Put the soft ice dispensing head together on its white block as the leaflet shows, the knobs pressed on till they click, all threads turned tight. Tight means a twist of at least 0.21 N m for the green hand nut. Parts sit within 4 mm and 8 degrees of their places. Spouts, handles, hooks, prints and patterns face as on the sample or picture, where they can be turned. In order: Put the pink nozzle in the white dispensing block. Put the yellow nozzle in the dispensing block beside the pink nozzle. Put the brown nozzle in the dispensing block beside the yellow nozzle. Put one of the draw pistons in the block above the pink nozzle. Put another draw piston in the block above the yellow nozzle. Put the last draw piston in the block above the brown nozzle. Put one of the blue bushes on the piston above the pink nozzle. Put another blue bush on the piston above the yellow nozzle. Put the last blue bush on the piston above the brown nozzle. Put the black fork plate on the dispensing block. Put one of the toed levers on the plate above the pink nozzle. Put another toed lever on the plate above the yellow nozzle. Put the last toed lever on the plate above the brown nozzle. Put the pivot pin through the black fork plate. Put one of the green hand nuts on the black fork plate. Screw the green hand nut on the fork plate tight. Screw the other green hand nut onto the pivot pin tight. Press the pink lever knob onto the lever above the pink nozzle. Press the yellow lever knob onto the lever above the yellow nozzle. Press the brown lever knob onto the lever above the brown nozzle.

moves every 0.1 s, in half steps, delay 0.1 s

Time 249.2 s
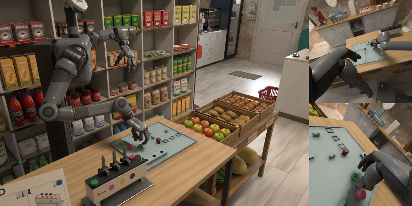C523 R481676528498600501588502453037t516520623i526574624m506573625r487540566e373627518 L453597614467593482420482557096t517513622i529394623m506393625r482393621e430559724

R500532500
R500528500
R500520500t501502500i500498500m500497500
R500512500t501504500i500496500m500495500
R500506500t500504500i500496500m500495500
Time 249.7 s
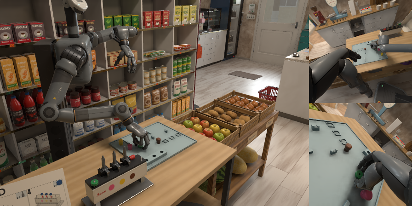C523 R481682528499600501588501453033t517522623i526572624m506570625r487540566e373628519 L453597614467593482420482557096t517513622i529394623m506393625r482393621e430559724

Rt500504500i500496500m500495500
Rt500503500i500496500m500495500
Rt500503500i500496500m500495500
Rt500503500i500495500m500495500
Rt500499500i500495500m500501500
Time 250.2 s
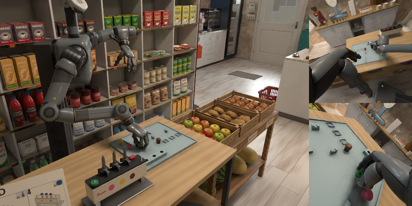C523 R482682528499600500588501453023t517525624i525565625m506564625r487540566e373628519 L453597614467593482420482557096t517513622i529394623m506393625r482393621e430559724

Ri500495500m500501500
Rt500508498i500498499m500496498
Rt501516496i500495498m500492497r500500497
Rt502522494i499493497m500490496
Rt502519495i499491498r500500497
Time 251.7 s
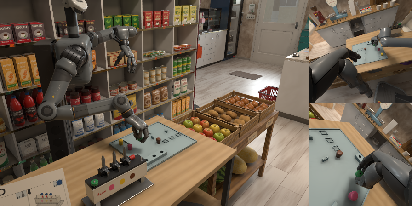C523 R482664521499600501586501450020t517528623i525564624m506563624r487542557e373624514 L453597614467593482420482557096t517513622i529394623m506393625r482393621e430559724

R507434420500508500500
R508444412500508500500
R509454406498508500500e511480474
R508462402498508500500e511478474
R509468398500508500500
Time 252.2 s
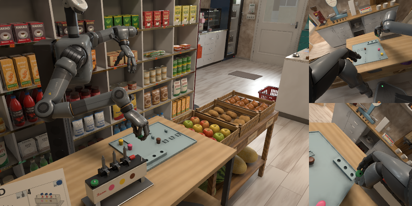C523 R484650497499600501583501444020t517528623i525564624m506563624r487542557e375619507 L453597614467593482420482557096t517513622i529394623m506393625r482393621e430559724

R509474398500508500500
R509482398498508500500
R508488402498508500500
R508496414498508500500
R507502428498506500500
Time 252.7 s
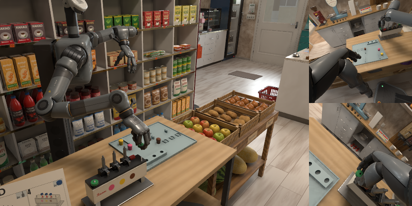C523 R486646468499600501578501437020t517528623i525564624m506563624r487542557e381616503 L453597614467593482420482557096t517513622i529394623m506393625r482393621e430559724

R503510450498504500500 L500500500
R502514468
R501510486
R501504496
hold
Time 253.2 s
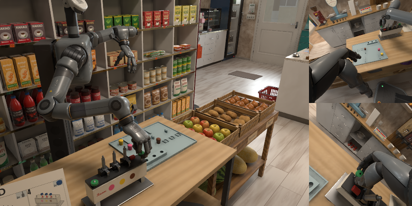C523 R486648462499600500577501436020t517528623i525564624m506563624r487542557e383616502 L453597614467593482420482557096t517513622i529394623m506393625r482393621e430559724

hold
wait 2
R500500502
R499498504498500500500e494496497
R499498504
R500500502
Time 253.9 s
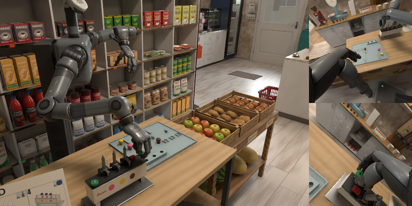C523 R487648463499600499577500436020t517528623i525564624m506563624r487542557e382615501 L453597614467593482420482557096t517513622i529394623m506393625r482393621e430559724

R500504500
R500508500
R500510500
R500510500
R500510500
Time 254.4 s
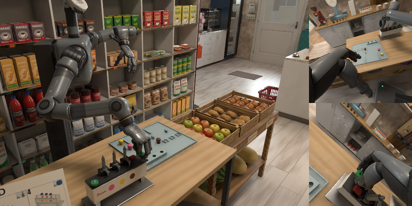C523 R487650462499600499577500436020t517528623i525564624m506563624r487542557e382616502 L453597614467593482420482557096t517513622i529394623m506393625r482393621e430559724

R500510502
R500510502
R500510500
R500510500
R500510502
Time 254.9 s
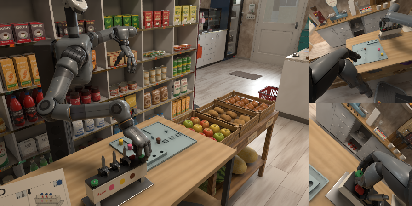C523 R486653463499600499577500436020t517528623i525564624m506563624r487542557e382617503 L453597614467593482420482557096t517513622i529394623m506393625r482393621e430559724

R502508502
hold
hold
R502500502
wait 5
R502500502500546500500t502520494m500489496r500501499
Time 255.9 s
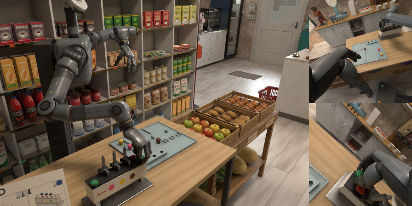C523 R486653462499600499577500436019t517528623i525564624m506563624r487542557e382617503 L453597614467593482420482557096t517513622i529394623m506393625r482393621e430559724

R502500502500592500500t502521493i499490497
R502500502500612498500m500488495
R502502502498614500500
R502500502498614500500
R502500502500606502500t502516496i499492498m500490497e609512528
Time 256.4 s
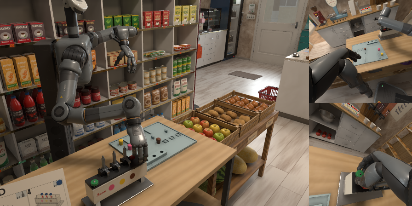C523 R487653462500600499503499400019t516529623i525564624m506564624r486543556e404628511 L453597614467593482420482557096t517513622i529394623m506393625r482393621e430559724

R502500502500566502500t501505499i500497499m500497499
R500500502500516502500t500499500i500500499m500501500
R500500502500458500500t500499500i500501500
R498500502500414500500t500498500i500501500m500501500
R498500502500394500500t500498500i500502500m500501500e392478468
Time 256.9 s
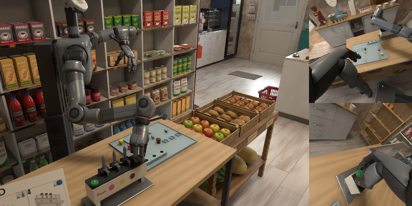C523 R487654463499600499496499400023t516527623i525567624m506566625r486543556e403627511 L453597614467593482420482557096t517513622i529394623m506393625r482393621e430559724

R500500500502388500500t500502500i500501500m500499499r500497511
R500498500502388500500t501505500i500498500m500496499r500497510
R500498500500396498500t502514497i499494499m500492497r500499505
R502498500501436496500t502521494i499490498m500489496r500501498e457466480
R502498500500486498500t502522492i499490497m500489495r500500497
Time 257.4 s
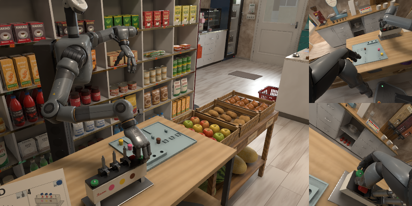C523 R486654463499600499576500435020t517529623i525565624m506565624r487541564e382617503 L453597614467593482420482557096t517513622i529394623m506393625r482393621e430559724

R502498500500542500500t501519494i499492498m500490496r500500497
R502498500500586500500t502521493i499491497m500489496r500500497
R502498498500608500500t502521493m500488496
R500498498498614500500r500500497
R500498500498616500500e610526530
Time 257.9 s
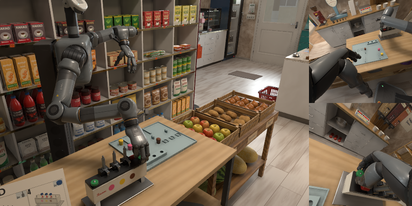C523 R487654463499600500525500403019t515529623i525564624m506565625r487541560e397626509 L453597614467593482420482557096t517513622i529394623m506393625r482393621e430559724

R500498500498608500500t503516495i500494498m500491496
R500498502500568502500t501506499i500498500m500497499r500500501
R500498502500516502500t500499500i500501500m500501500
R498498502500458500500t500498500i500501500
R496498501500416500500t500498500i500501500m500501500r500500501e410488469
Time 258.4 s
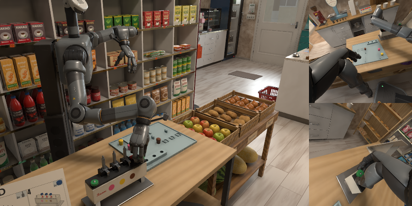C523 R487654463499600499471499404022t515528623i525566624m506567625r487541559e408628512 L453597614467593482420482557096t517513622i529394623m506393625r482393621e430559724

R498498500500394500500t500498500i500502500m500502500
R498500500500390500500t502503500i500499500m500497499r500500507
R500500500500390500500t502513497i500495499m500492497r500500505e408458471
R500498500500396500500t503521494i499490498m500489496r500501500
R500498500500436498500t502523493i499490498m500489496r500500497
